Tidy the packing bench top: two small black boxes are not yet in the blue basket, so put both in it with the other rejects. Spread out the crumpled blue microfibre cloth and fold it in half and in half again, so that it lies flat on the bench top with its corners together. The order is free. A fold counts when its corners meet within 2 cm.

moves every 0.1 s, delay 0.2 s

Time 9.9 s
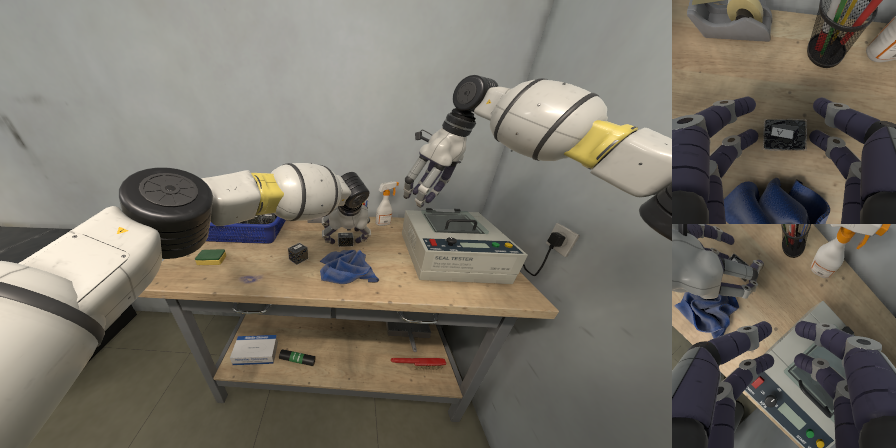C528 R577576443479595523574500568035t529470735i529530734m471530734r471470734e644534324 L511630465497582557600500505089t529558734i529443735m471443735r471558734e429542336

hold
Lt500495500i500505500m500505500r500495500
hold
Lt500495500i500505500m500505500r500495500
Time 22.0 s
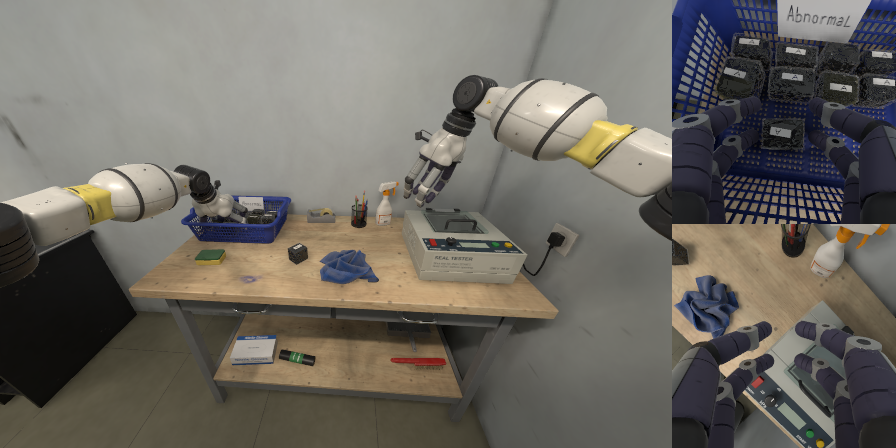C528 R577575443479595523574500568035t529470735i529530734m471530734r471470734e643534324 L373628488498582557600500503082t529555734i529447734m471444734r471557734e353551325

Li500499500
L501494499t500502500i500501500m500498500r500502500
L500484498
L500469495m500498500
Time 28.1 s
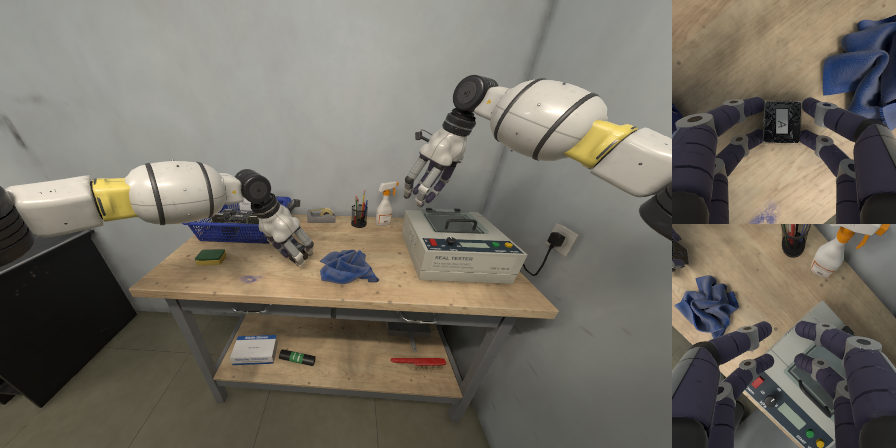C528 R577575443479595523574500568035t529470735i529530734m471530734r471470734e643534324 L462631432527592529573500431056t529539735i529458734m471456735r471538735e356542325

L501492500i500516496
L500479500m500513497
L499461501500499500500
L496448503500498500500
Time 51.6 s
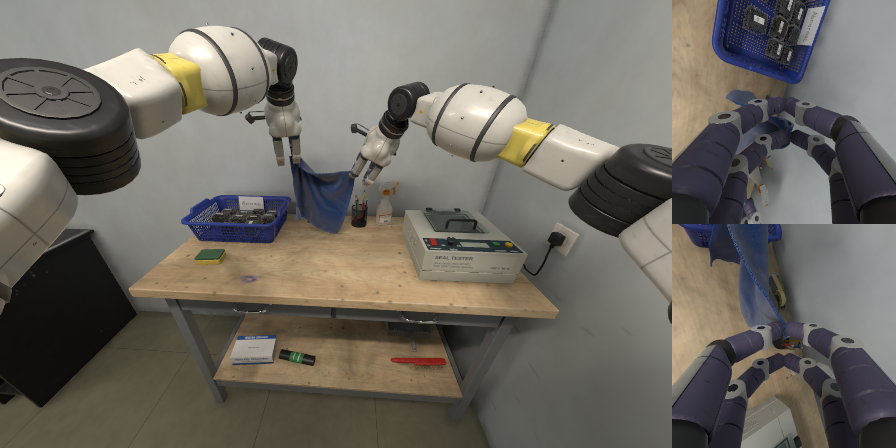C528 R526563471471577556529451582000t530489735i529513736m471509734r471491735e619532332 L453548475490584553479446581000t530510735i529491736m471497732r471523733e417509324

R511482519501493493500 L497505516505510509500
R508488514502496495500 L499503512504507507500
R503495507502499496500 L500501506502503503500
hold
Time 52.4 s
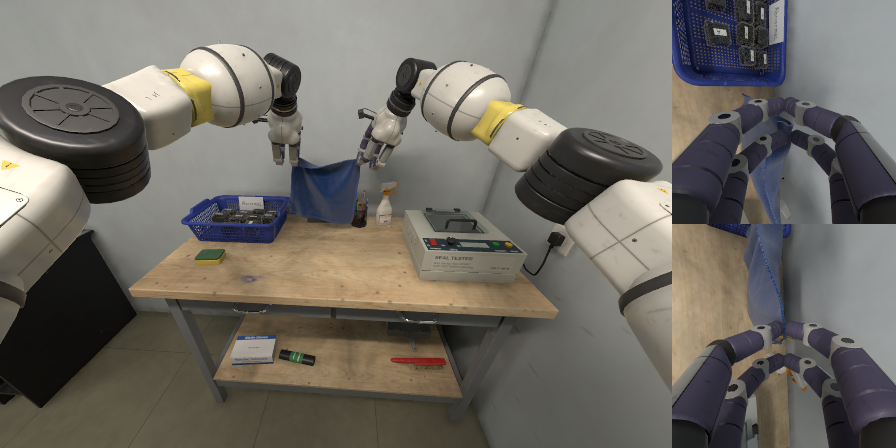C528 R532553480470581550510450586000t530489735i529513736m471509734r471491735e595527335 L452550484487578561505439579000t530510735i529491736m471497732r471523734e418513326

R501501500
L499500500
hold
hold
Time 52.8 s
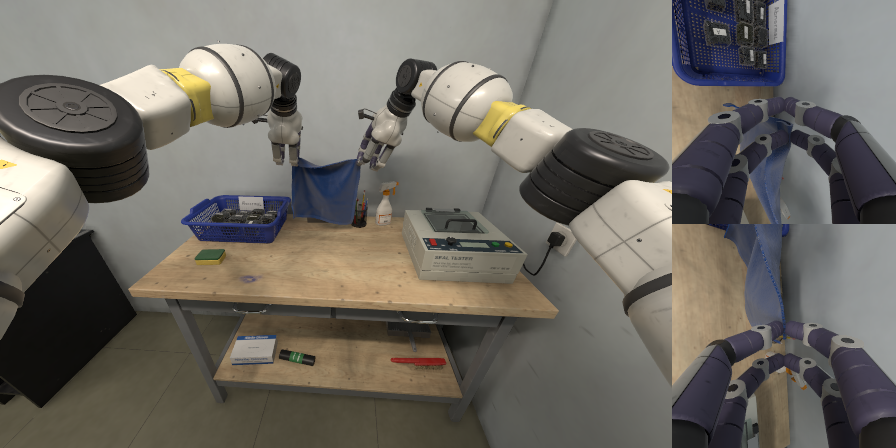C528 R532553480470581551510450586000t530489735i529513736m471509734r471491735e596527335 L452550484488578561505439579000t530510735i529491736m471497732r471523734e418513326

hold
hold
hold
L500500500
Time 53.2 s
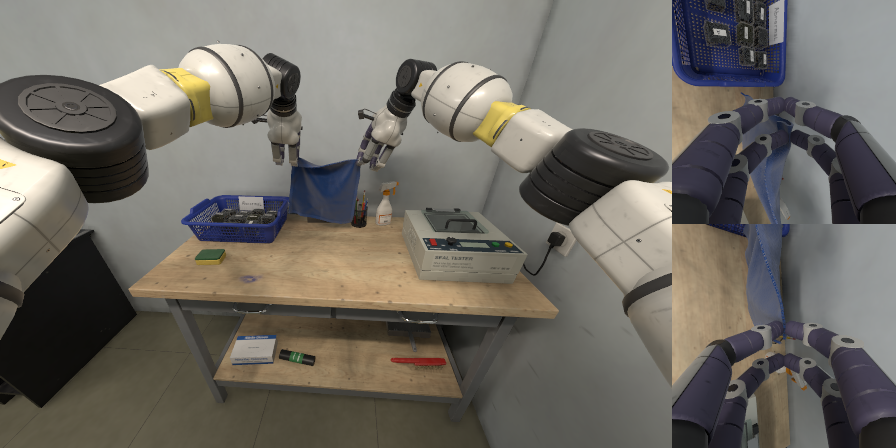C528 R532553480470581551510450586000t530489735i529513736m471509734r471491735e597527335 L452550484488578561504439579000t530510735i529491736m471497732r471523734e418513326

hold
hold
hold
hold
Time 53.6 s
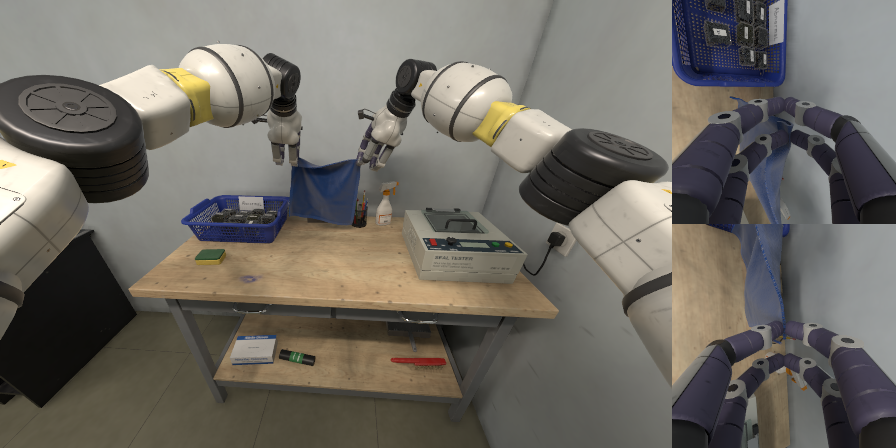C528 R532553480470581551510450586000t530489735i529513736m471509734r471491735e596527335 L452550484488578561504439579000t530510735i529491736m471497732r471523734e418513326

hold
hold
hold
hold
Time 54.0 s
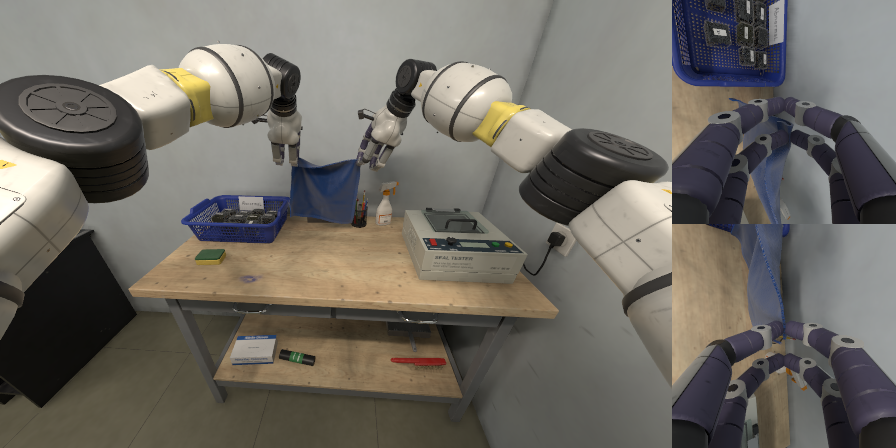C528 R532553480470581551510450586000t530489735i529513736m471509734r471491735e596527335 L452550484488578561504439579000t530510735i529491736m471497732r471523734e418513326

hold
hold
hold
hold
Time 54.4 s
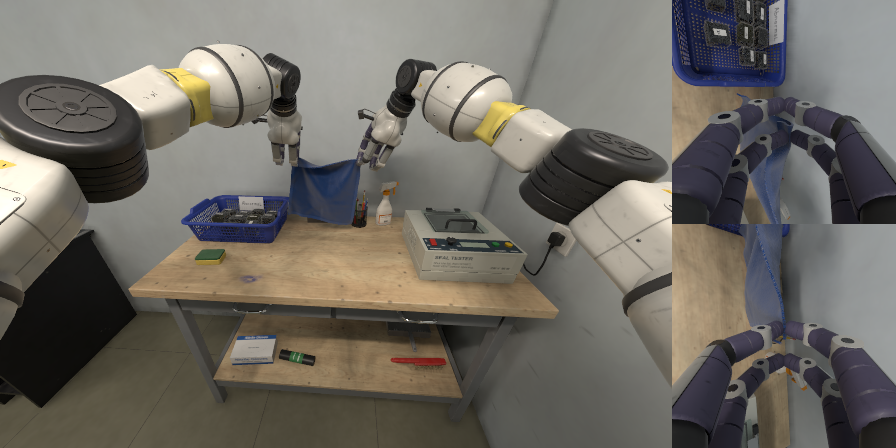C528 R532553480470581551510450586000t530489735i529513736m471509734r471491735e596527334 L452550484488578561504439579000t530510735i529491736m471497732r471523734e418513326

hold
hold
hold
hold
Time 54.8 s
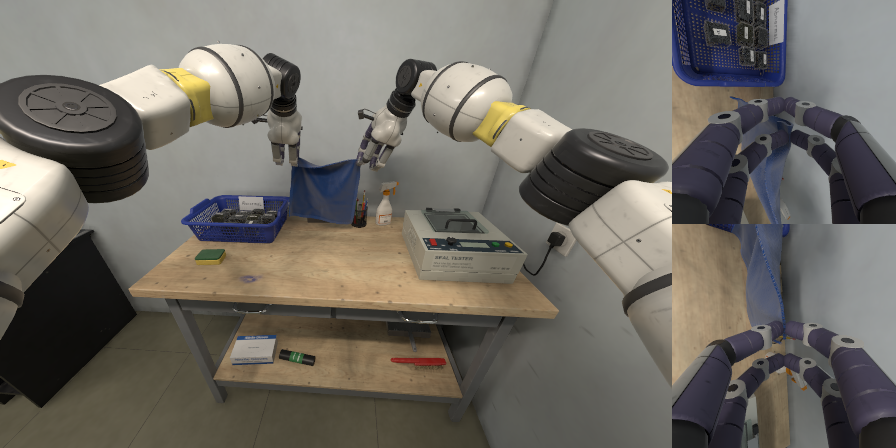C528 R532553480470581551510450586000t530489735i529513736m471509734r471491735e596527334 L452550484488578561504439579000t530510735i529491736m471497732r471523734e418513326

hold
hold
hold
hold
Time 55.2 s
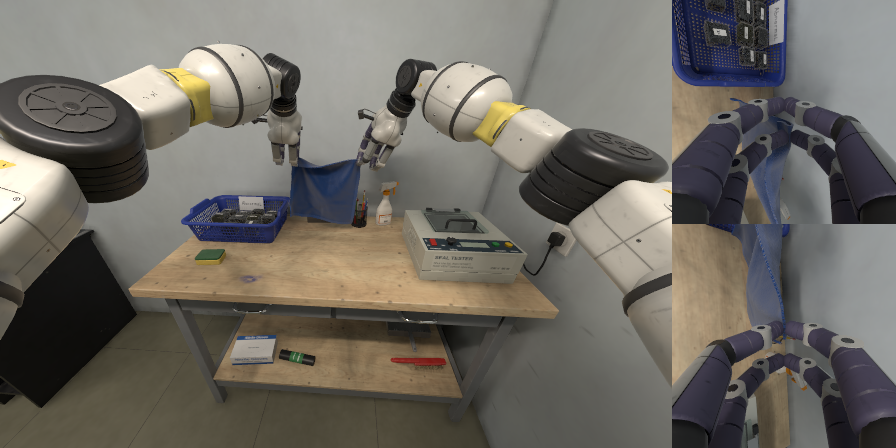C528 R532553480470581551510450586000t530489735i529513736m471509734r471491735e596527334 L452550484488578561504439579000t530510735i529491736m471497732r471523734e418513326

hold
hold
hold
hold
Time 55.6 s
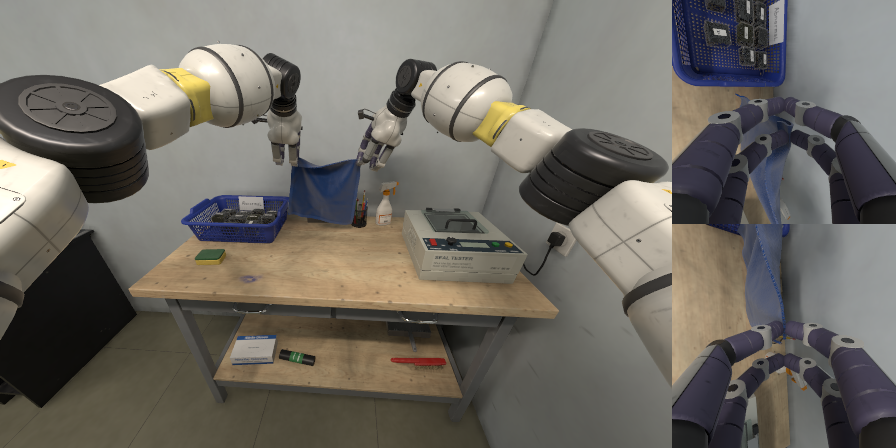C528 R532553480470581551510450586000t530489735i529513736m471509734r471491735e596527334 L452550484488578561504439579000t530510735i529491736m471497732r471523734e418513326

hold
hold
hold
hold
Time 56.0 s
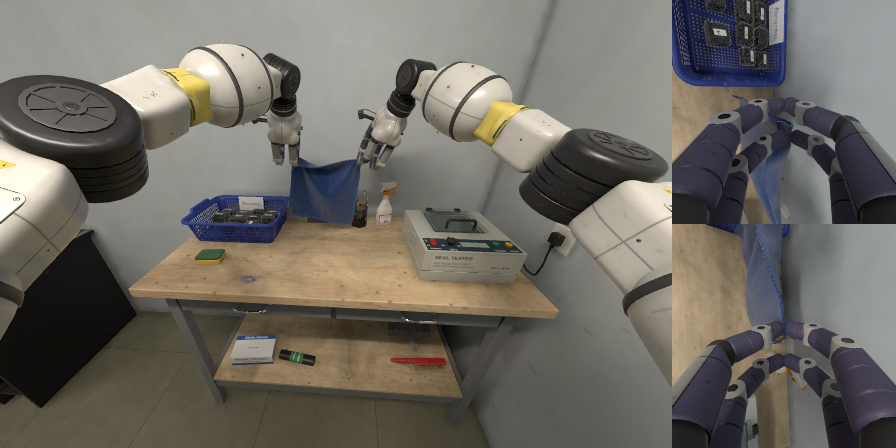C528 R532553480470581551510450586000t530489735i529513736m471509734r471491735e596527334 L452550484488578561504439579000t530510735i529491736m471497732r471523734e418513326

R500506496497500499500 L499509496498500501500
R501515491494500499500 L498520491495500501500
R500525484491500498500 L497533485491500501500
R501531479489500497500 L496539480489501502500e492503502
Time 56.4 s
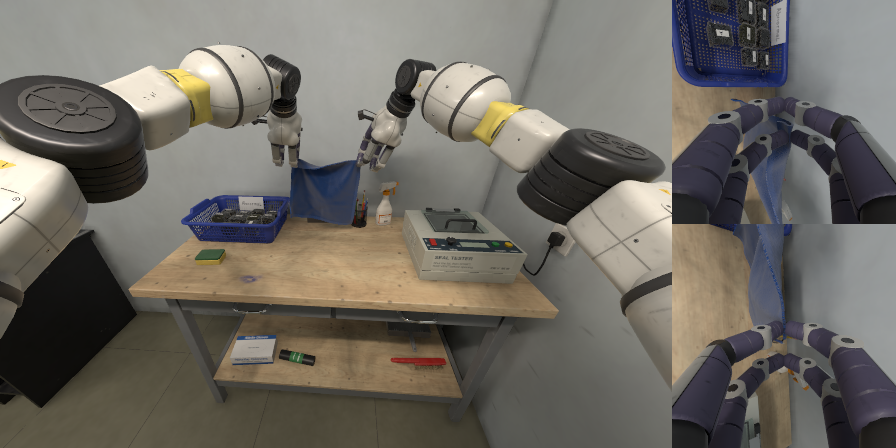C528 R532556478471583548510453588000t530489735i529513736m471509734r471491735e595527335 L451554482487580559505441581000t530510735i529491736m471497732r471523733e417513327

R500529470490500497500 L497537471491501502500
R499526462491499498500 L496530463494500501500
R499522456492499498500 L497523457496500500500
R498519455492499499500 L497520454
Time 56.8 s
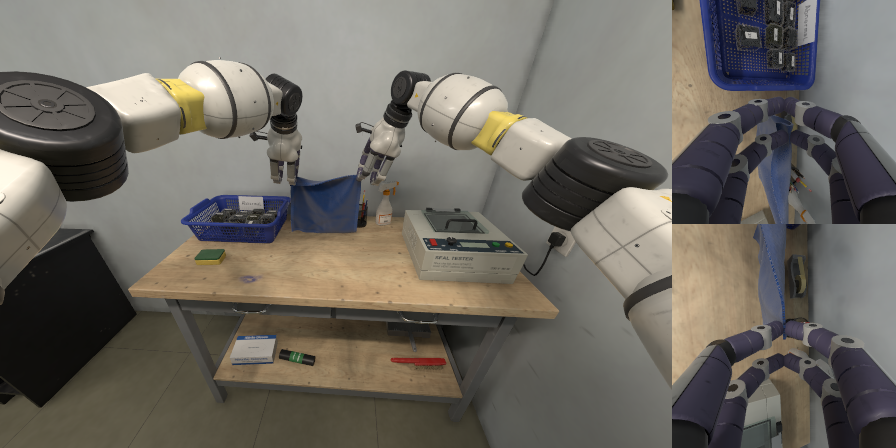C529 R532569466475589537509464593000t530489735i529513736m471509734r471491735e605531335 L450570470484585550507450586000t530510735i529491736m471496733r471523733e406509325

R497522453 L496522452
R497526452496499500500 L496525452499500498500
R498532452498499500500 L497530452500500498500e465482480
R497536456501499500500 L497534455501500499500e466492485
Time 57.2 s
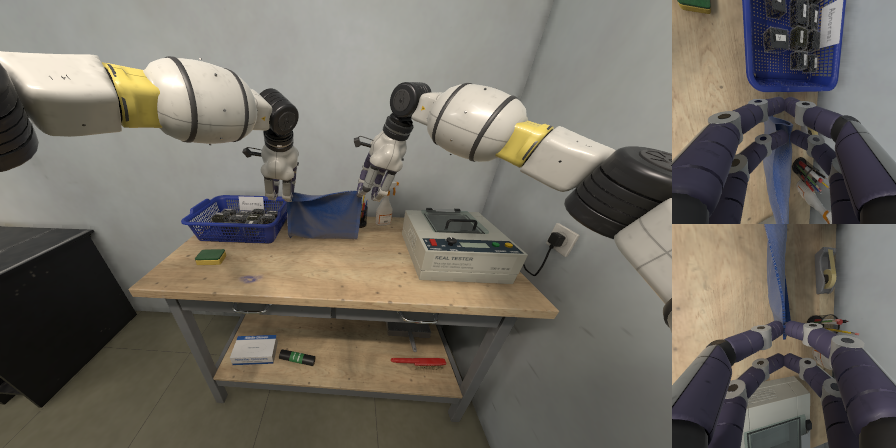C528 R531579446477591533509468594000t530489735i529513736m471509734r471491735e624534332 L448580450484584551507449586000t530510735i529491736m471496733r471523733e386499316

R498541458503498500500 L497536458503500499500e465503491
R498544459504498500500 L498539460504500499500
R498545460505499500500 L497541461504500499500e471509495
R498543461506499500500 L498538462504500499500e472516500
